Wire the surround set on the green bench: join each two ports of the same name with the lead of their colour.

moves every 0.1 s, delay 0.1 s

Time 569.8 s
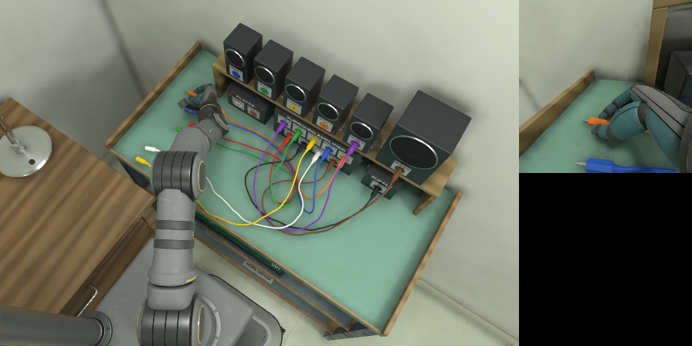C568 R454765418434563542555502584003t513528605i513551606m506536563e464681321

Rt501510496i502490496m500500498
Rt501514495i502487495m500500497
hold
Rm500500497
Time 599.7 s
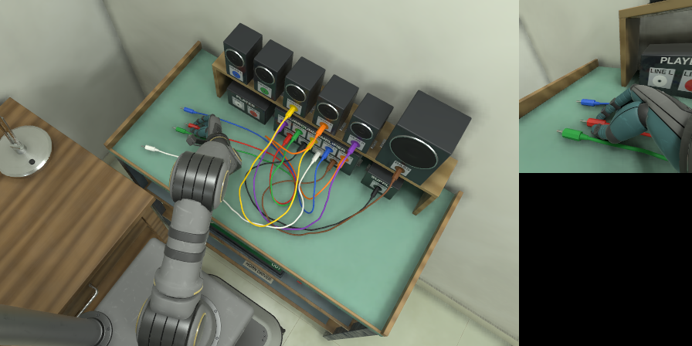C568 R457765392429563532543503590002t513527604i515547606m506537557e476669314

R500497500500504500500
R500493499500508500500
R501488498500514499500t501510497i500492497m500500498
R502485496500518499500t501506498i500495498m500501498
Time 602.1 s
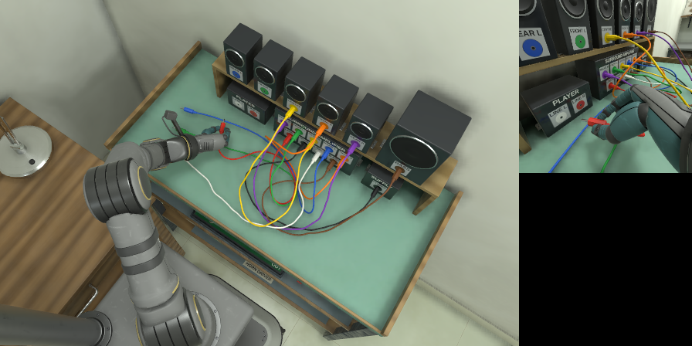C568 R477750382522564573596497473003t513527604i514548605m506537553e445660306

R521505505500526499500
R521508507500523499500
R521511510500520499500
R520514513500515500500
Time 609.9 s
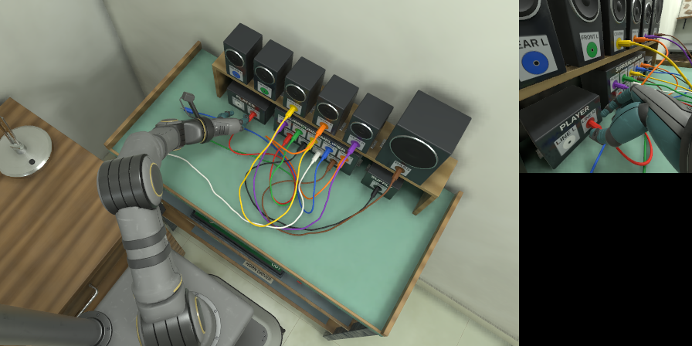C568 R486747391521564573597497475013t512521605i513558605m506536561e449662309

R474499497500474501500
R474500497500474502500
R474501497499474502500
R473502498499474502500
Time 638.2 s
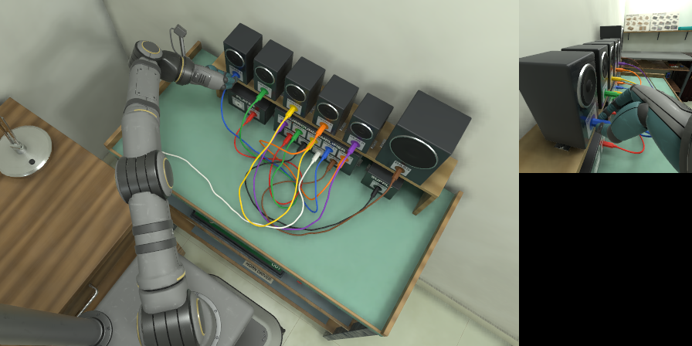C568 R484723404550569552575495434000t510532603i514549605m506538553e450678319

Rt502511496i502487495
R501499500t500501500i500499500
R501499500500498500500t500499500i500501500
R501499499500496500500t501499500i500501500
R500495497500495500500t501498499i500501499
R499490495500494500500t501497500i500502500
R496482490500491500500t501493500i499506499m500500502
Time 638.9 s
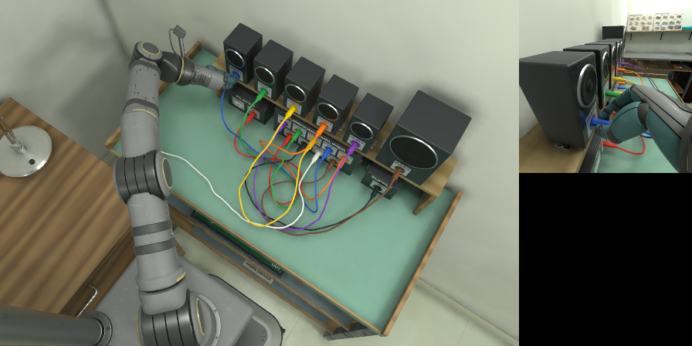C568 R484722404549569554577495436002t510530603i514552606m506538553e450676318

R493477486501487501500t502493501i499505500m500500505
R489476483501483501500t502494501e497451465
R485479480501479502500t502496501m500500505
R479487480500477502500m500501503
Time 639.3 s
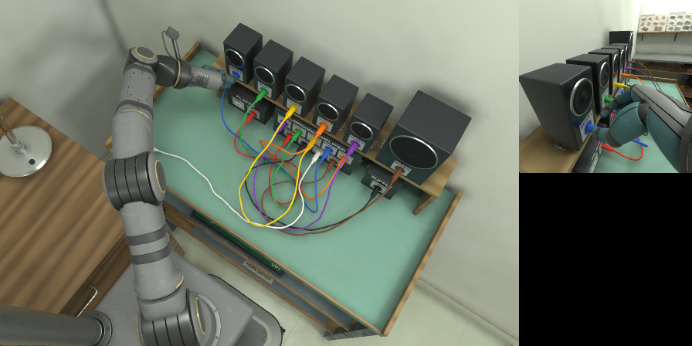C568 R481716400542568560584496446011t511524604i513557605m506537557e450664311

R475494480500476502500m500500502
R471502481500475502500m500500502
R468506481500475501500
R467509481500475502500
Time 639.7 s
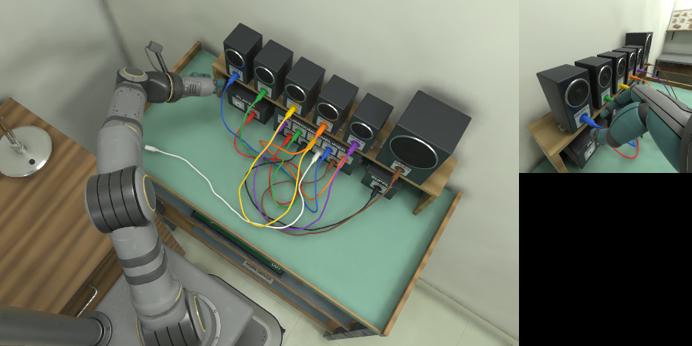C568 R473713395524568569595497470013t512521604i513557605m506537560e450651299

R467511482501475502500m500500501
R468513483501475502500
R469515485501475502500
R471518486500475502500m500499501
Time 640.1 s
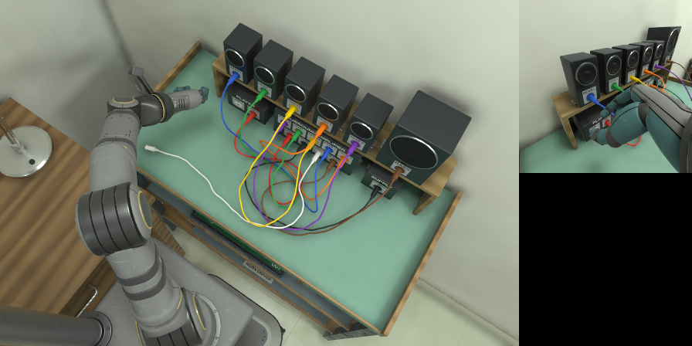C568 R462716389503568573600499497013t512521604i513557605m506537561e451645290

R473520486500475502500
R474522487500475502500
R475524487501475502500
R476527488501475502500
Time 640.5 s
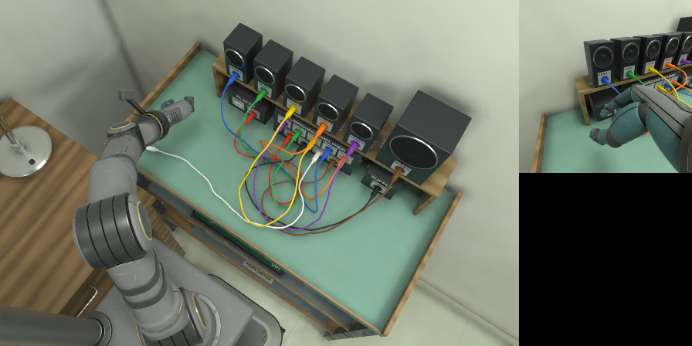C568 R452722385482567572597500524013t512521604i513557605m506536562e451643285

R477529489500475502500
R478531489500474501500
R479532490500474501500
R479533490500474502500
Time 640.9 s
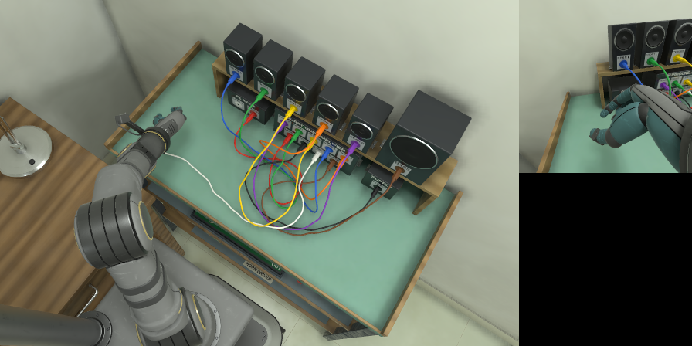C568 R443731382462566565587501550013t512521604i513557605m506536562e452643286

R479533490500474502500
R478533490500474502500
R479533491501474502500
R480534492501474502500
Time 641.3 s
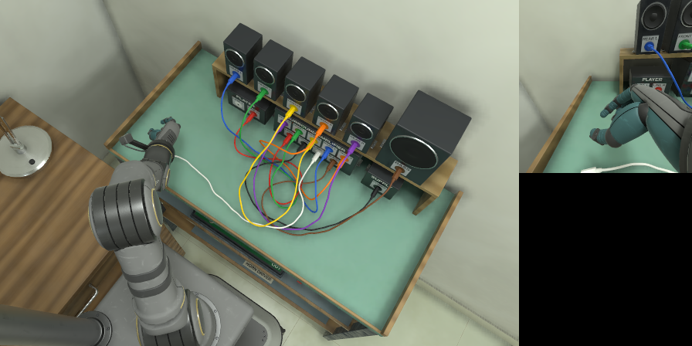C568 R436742378445566552570502571013t512521604i513557605m506536562e455647293

R483534493501474503500
R487533495500476502500
R491530496500479502500e515525526
R496524498501483501500e511521520
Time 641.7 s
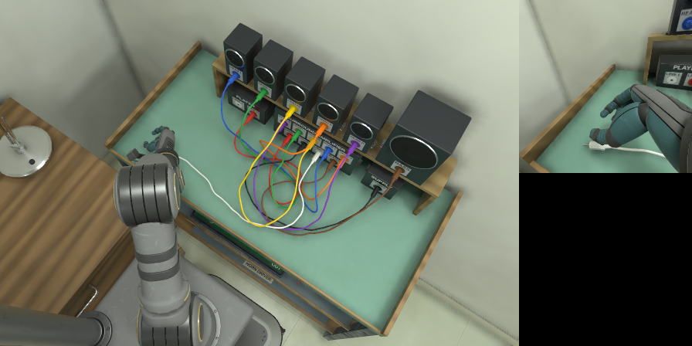C568 R430753376432564535548503588013t512521604i513557605m506536562e460653303

R498518498501488501500
R501510499500493501500
hold
R501501500
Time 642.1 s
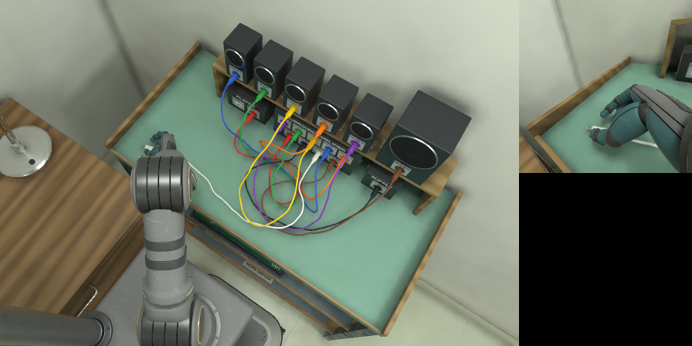C568 R428759375427563525534502594013t512521604i513557605m506536562e463659308

hold
hold
hold
R501502500
R501505500
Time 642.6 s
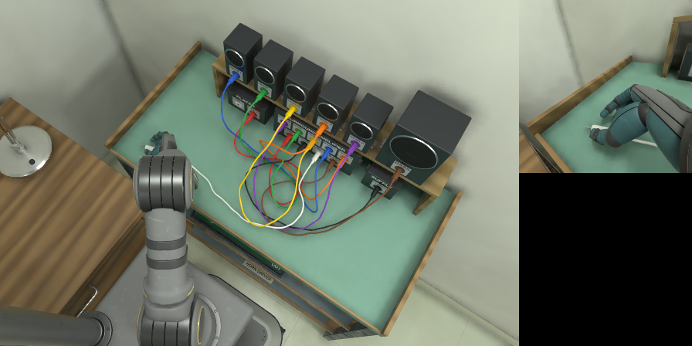C568 R428760375426563524533503594013t512521604i513557605m506536562e463660309

R501509500
R501511500
R501511500
R501510500
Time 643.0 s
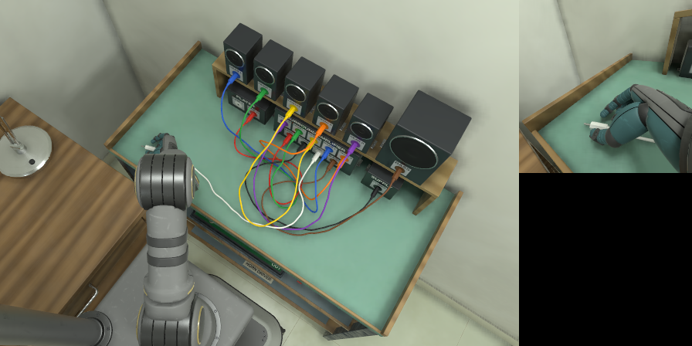C568 R428763375426563524533503594013t512521604i513557605m506536562e463662310

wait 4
Ri500501500
Rt501502500i500498500
R501500499t501504500i500496500
Rt500504500
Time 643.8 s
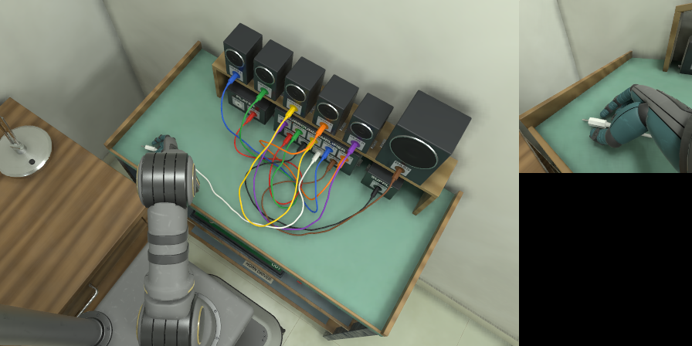C568 R428765375426563524533503594012t512521604i513557605m506536562e463664312

Rt500504500i500495500
Rt500503500i500495500
Rt500503500i500495500
Rt500503500i500495500
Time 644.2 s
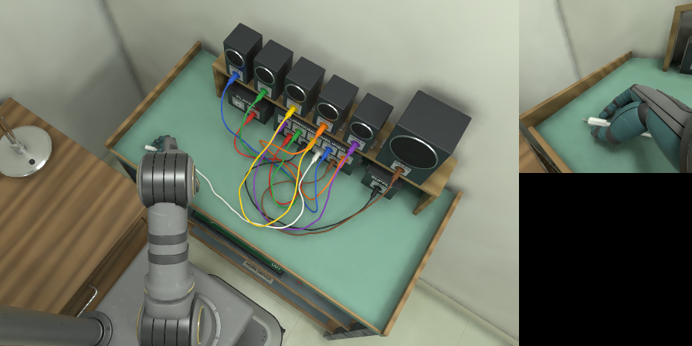C568 R428765375426563524533503594006t513526604i513552606m506536562e463664312

Rt500503500i501494500
Rt500501500i500497499
Rt500506498i501492497m500500499
Rt501511496i502488495m500500497
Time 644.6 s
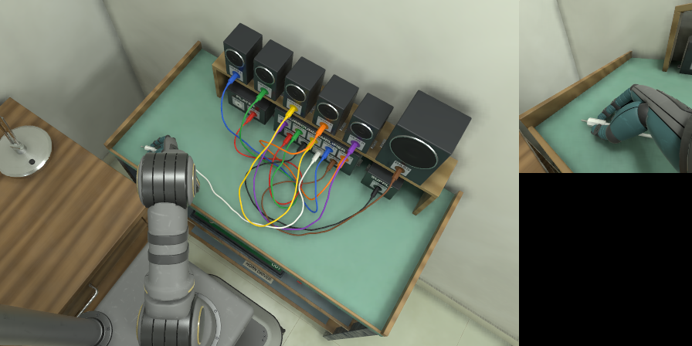C568 R428765375426563524533503594003t513527605i514549606m506536562e463663312

Ri502489496
Rt500507498i501494498m500500497
Rt500505499i500496499m500500497
hold
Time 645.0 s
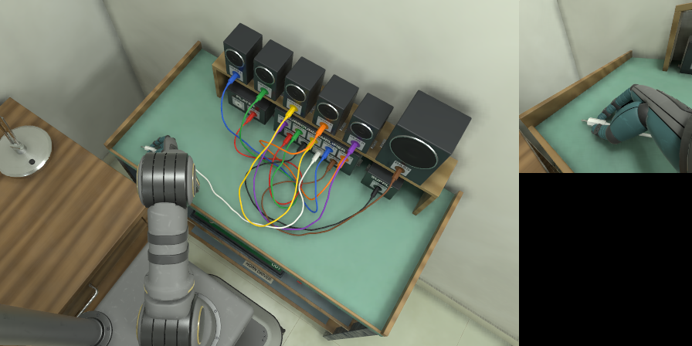C568 R428765375426563524533503594002t513528604i514548605m506536559e463664312

Rm500500497
Ri501495498
hold
hold
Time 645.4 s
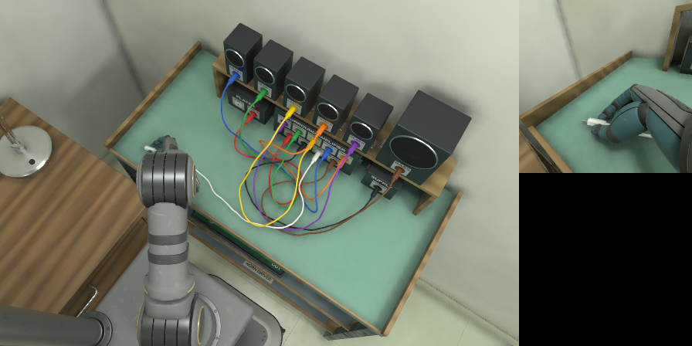C568 R428765375426563524533503594002t513527604i513548605m506537556e463663312

hold
R500497499500502500500
R500494499500505500500
R501488499500511499500
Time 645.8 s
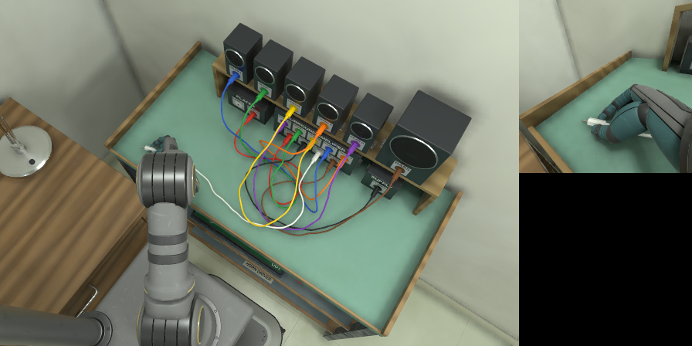C568 R428765375426563524534503594002t513527604i514548605m506536556e463663312

R504484499500517499500
R509481500501522499500
R514481500501524499500
R518483501500525499500
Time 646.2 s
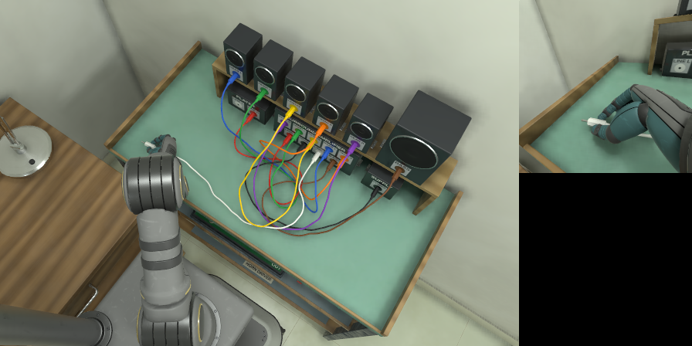C568 R430760375432564537550502587002t513527604i514548605m506536556e459659308

R521484502500526499500t501506498m500501499
R522485503500527499500
R523485503500527499500t502507498i501494498
R523485503500527499500t501508498i501492498m500500499
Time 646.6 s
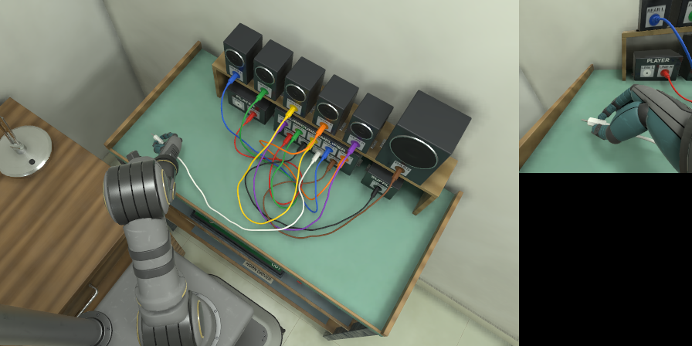C568 R436755377446564555572501569003t513528604i514549605m506537555e454655304

R523486503500527498500t501509497i501491497m500500498
R523487504500527498500t501511496i501490496
R523489505500527499500t501512496i502489496
R522491506500527499500i502488496
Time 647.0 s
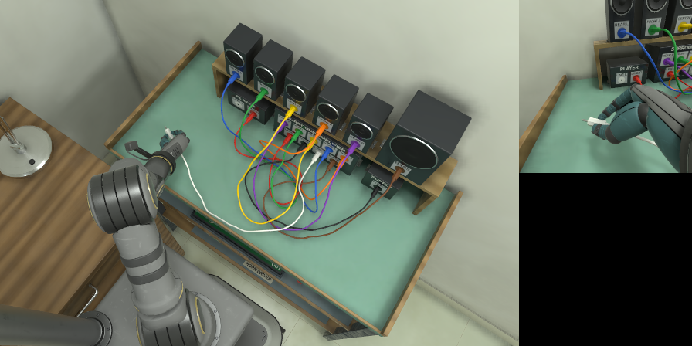C568 R443751378463565567587500549002t513528604i513548605m506538554e450652300

R522493506500527499500t501508498i501492498
R522495507500527499500t501504499i501496499
R522497508500527499500m500500501
R522499509500527499500i501495498
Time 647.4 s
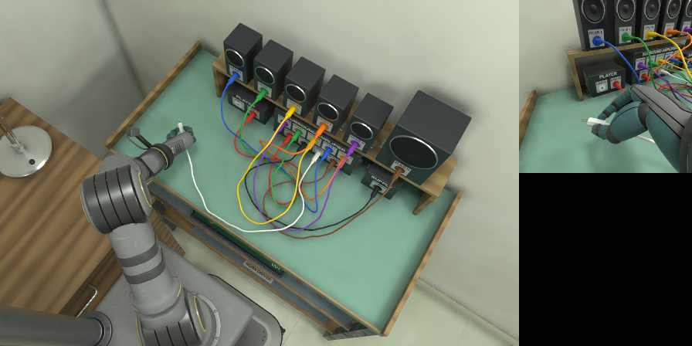C568 R451748381487565575598499518003t513528604i513549606m506537553e447653300

R522502509500527499500
R522504510500527499500
R522506511500527499500
R521508512500527499500
